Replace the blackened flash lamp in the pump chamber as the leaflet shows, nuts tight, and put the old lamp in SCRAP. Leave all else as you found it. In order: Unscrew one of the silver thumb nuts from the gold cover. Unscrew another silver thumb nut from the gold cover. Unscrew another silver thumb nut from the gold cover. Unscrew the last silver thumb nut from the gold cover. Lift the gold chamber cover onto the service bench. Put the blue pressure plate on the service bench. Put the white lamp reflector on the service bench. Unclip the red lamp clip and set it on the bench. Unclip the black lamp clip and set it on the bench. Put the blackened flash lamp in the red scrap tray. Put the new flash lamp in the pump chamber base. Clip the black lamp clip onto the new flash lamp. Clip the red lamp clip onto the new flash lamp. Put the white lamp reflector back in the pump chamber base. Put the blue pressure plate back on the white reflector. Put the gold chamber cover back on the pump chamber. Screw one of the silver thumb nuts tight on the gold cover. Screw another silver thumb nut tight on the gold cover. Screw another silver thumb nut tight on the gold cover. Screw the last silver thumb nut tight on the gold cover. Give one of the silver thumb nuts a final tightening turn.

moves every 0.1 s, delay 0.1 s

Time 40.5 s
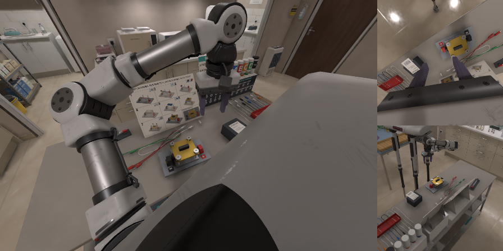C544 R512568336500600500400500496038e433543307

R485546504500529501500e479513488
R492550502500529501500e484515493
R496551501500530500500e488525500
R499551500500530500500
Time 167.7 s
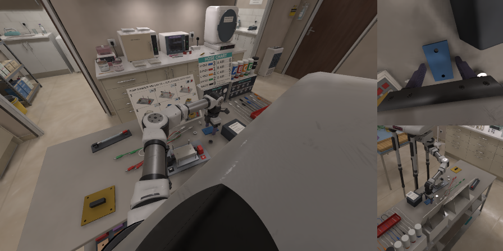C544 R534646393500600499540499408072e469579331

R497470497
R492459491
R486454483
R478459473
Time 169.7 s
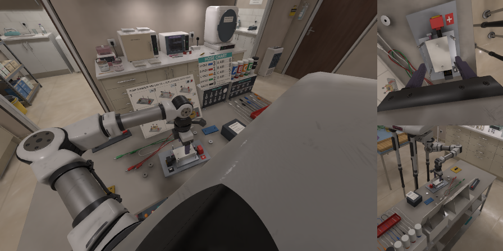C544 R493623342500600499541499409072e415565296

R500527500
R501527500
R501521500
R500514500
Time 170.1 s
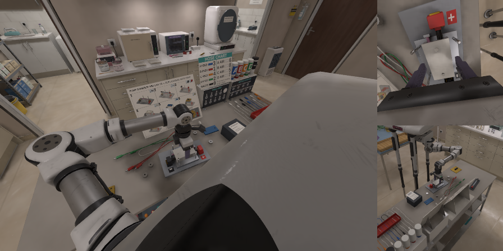C544 R493635342500600499541499409072e415570297

R500507500
hold
hold
R500499500500500500481
hold
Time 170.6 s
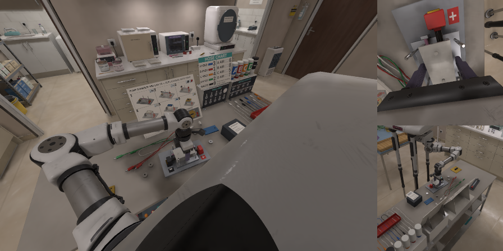C544 R493637342500600499541499409072e415571297

R500500500
hold
hold
hold
R500499500
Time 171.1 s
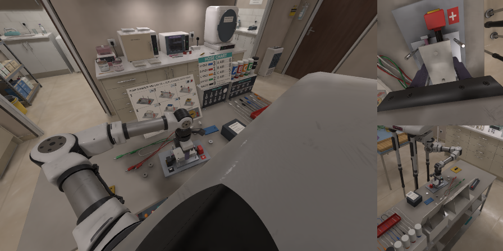C544 R493637342500600499541499409059e415571297

R500494500
R500487500
R500480500
R501474500
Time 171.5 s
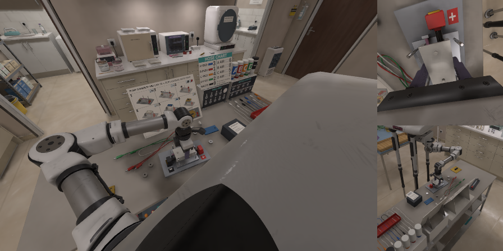C544 R493633342500600499541499409059e415568297

R507465502
R515459504
R530468507
R544483510
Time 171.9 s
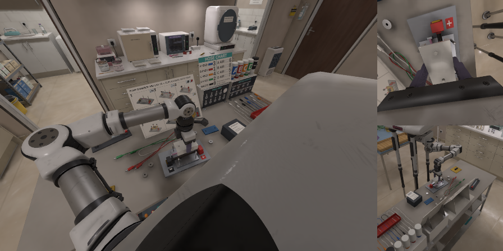C544 R497619343500600499541499409059e420560301

R551493511
R552498511e540499534
R551499511e542503532
R551501511e545501529
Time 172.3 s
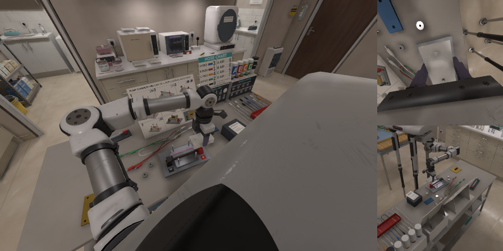C544 R519616348500600499541499409059e438559316

R549506511
R545513510
R532528507
R518541504
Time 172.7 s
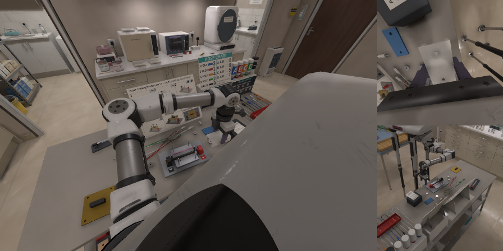C544 R541623353499600499541499409059e455562326

R507547502
R502544500
R500532500
R499520500
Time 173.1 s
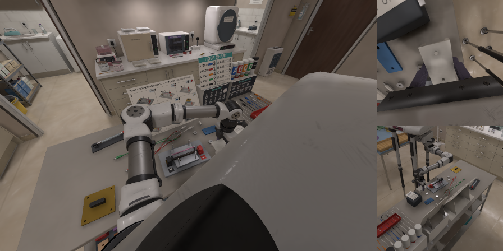C544 R543640353500600499541499409059e457571328

R499512500
R500508499
R500504499
R500501500
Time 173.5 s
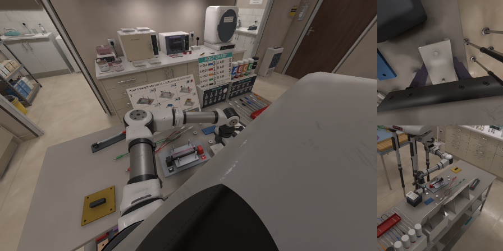C544 R543645353500600499541499409059e457573328

hold
hold
R500501500500501500513
hold
hold
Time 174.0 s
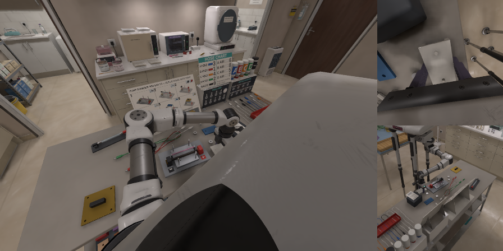C544 R543645353500600499540499408059e457573328

hold
R500501500
hold
R500495500
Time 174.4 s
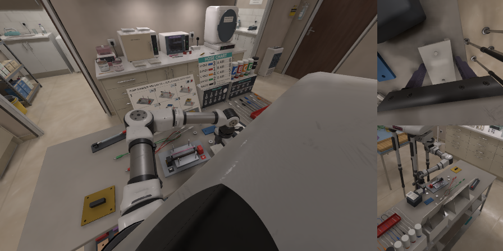C544 R543645353500600499540499408072e457573328

R500485500
R499473500
R497463500
R490459499
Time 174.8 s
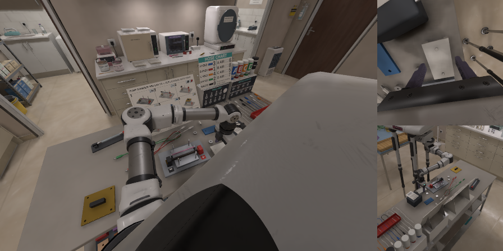C544 R542632353500600499540499408072e456568327

R480459497
R468467495500499500500
R458481493
R454492492e461499478
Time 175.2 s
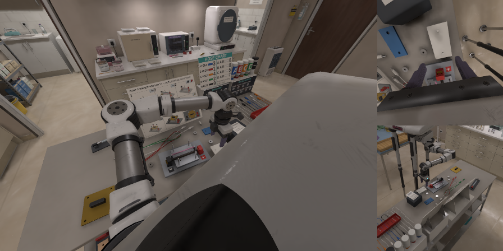C544 R527620351500600500541500409072e444560320

R456498492e462504477
R466503494
R478509496
R488510498
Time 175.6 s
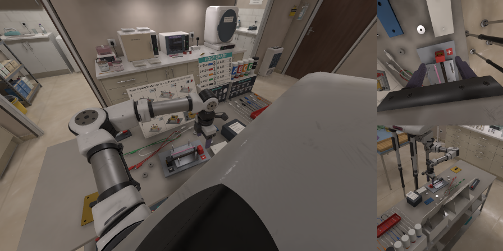C544 R514622348500600499541499409072e431562312

hold
hold
hold
R500510500500500500471
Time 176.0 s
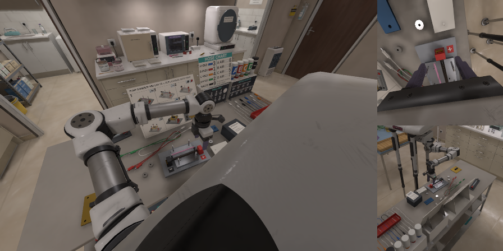C544 R513623348500600499541499409072e430563312

R500520499
R500525499
R500524500
R500519500
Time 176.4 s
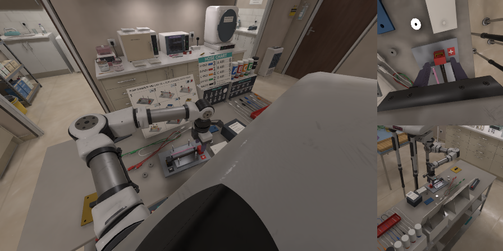C544 R513634348500600499541499409043e430567312

R500513500
R500507499
hold
R500500500
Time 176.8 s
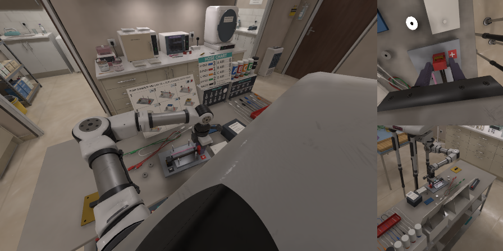C544 R513636348500600499541499409043e430569313

hold
R500500500500500500476
R500500500
hold
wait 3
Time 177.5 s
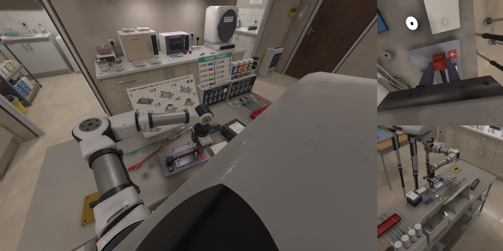C544 R513636348500600499541499409029e430569313

R500499500
R500494500
R500487501
R501480504
R502478510500500501500
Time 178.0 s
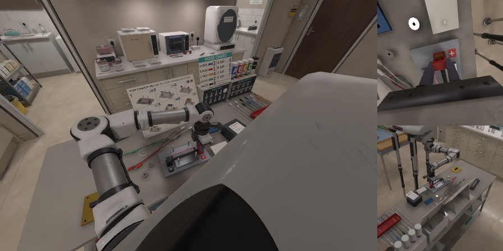C544 R513631349500600499541499409029e430566313

R506481523
R510486536
R512493543
R513500545
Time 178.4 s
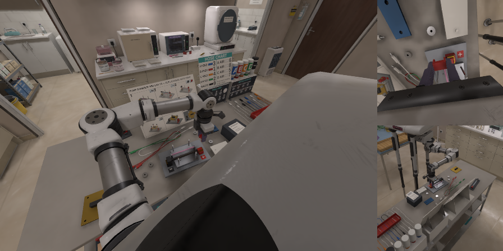C544 R517625362499600499541499409029e439564318

R512512541
R509525535
R505535521
R502539508
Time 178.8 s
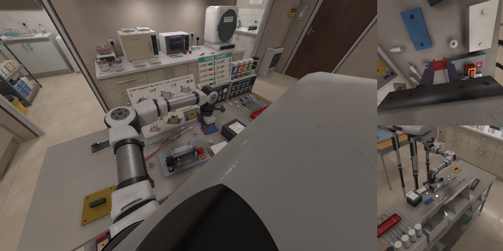C544 R521634377499600499541499409029e448570324

R501531502
R500520500
R500513500
R500509500
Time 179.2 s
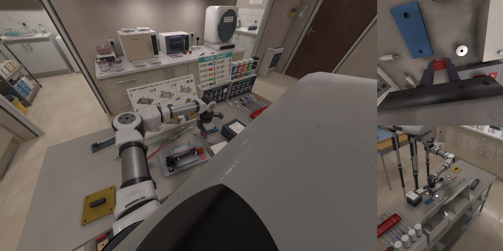C544 R521644377500600499541500409029e449575325

R500505500
hold
hold
R500501499500501500514
hold
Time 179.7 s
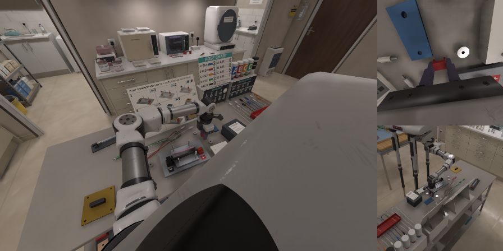C544 R521645377500600500540500408029e449575325

hold
hold
hold
hold
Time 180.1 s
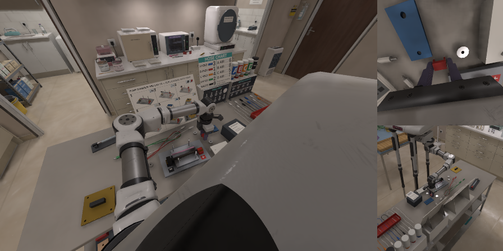C544 R521645377500600499540500408043e449575325

R500494501
R500483501
R497471498
R493461493
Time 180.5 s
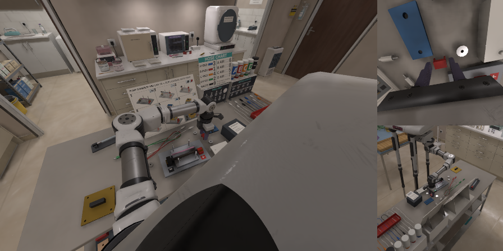C544 R521641377500600499540500408043e448572324

R486459487
R479464479
R472473472e468488479
R468481468
